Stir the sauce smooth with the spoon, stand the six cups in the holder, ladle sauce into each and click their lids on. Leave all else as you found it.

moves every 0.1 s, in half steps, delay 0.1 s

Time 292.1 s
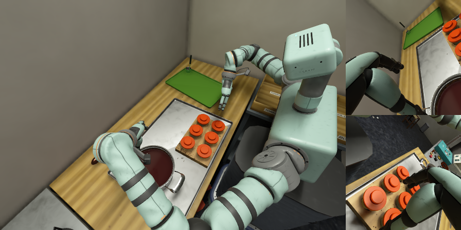C550 R556647396500600500462500407080t513490603i518588605m503590606e607624472 L466630331499598518483517403081t512510603i518412605m503411606e509622258

hold
hold
hold
hold
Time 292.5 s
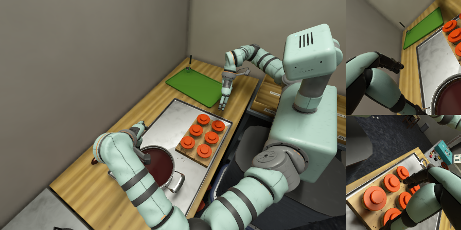C550 R556647396500600500462500407080t513490603i518588605m503590606e607624472 L466630331499598518483517403081t512510603i518412605m503411606e509622258

hold
hold
hold
hold
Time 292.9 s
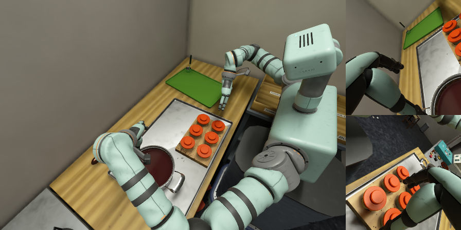C550 R556647396500600500462500407080t513490603i518588605m503590606e607624472 L466630331499598518483517403081t512510603i518412605m503411606e509622258

hold
hold
hold
hold
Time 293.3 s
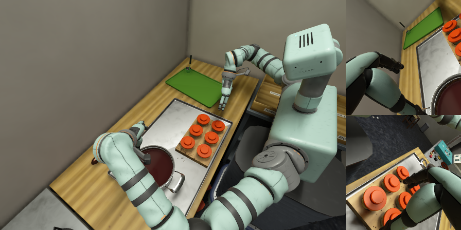C550 R556647396500600500462500407080t513490603i518588605m503590606e607624472 L466630331499598518483517403081t512510603i518412605m503411606e509622258

hold
hold
hold
hold
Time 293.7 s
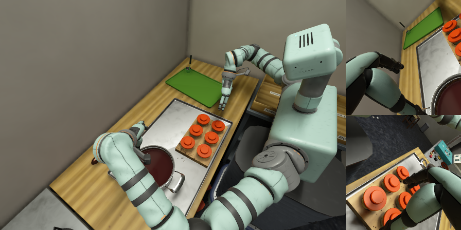C550 R556647396500600500462500407080t513490603i518588605m503590606e607624472 L466630331499598518483517403081t512510603i518412605m503411606e509622258

hold
hold
hold
hold
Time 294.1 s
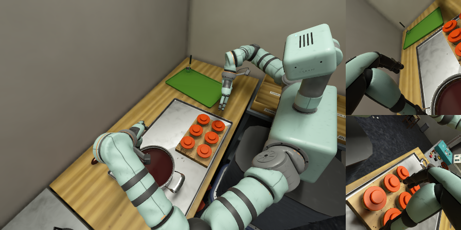C550 R556647396500600500462500407080t513490603i518588605m503590606e607624472 L466630331499598518483517403081t512510603i518412605m503411606e509622258

hold
hold
hold
hold
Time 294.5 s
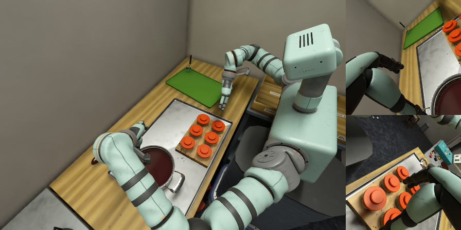C550 R556647396500600500462500407080t513490603i518588605m503590606e607624472 L466630331499598518483517403081t512510603i518412605m503411606e509622258

hold
hold
hold
hold
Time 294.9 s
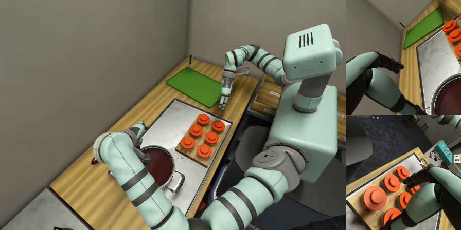C550 R556647396500600500462500407080t513490603i518588605m503590606e607624472 L466630331499598518483517403081t512510603i518412605m503411606e509622258

hold
hold
hold
hold
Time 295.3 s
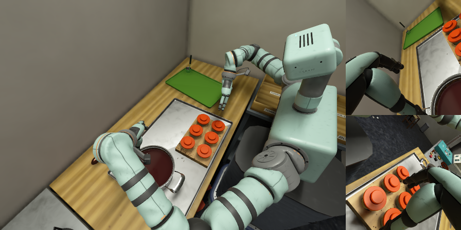C550 R556647396500600500462500407080t513490603i518588605m503590606e607624472 L466630331499598518483517403081t512510603i518412605m503411606e509622258

hold
hold
hold
hold
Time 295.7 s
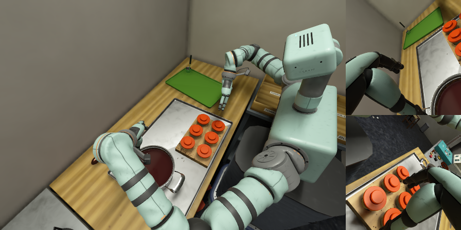C550 R556647396500600500462500407080t513490603i518588605m503590606e607624472 L466630331499598518483517403081t512510603i518412605m503411606e509622258

hold
hold
hold
hold
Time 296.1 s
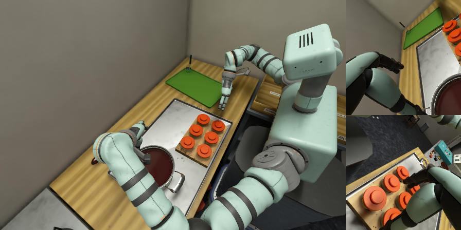C550 R556647396500600500462500407080t513490603i518588605m503590606e607624472 L466630331499598518483517403081t512510603i518412605m503411606e509622258

hold
hold
hold
hold
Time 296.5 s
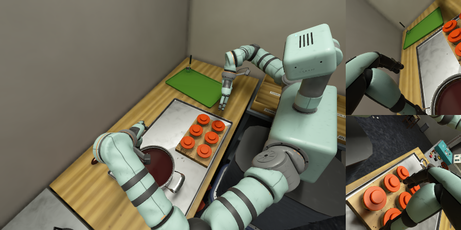C550 R556647396500600500462500407080t513490603i518588605m503590606e607624472 L466630331499598518483517403081t512510603i518412605m503411606e509622258

done
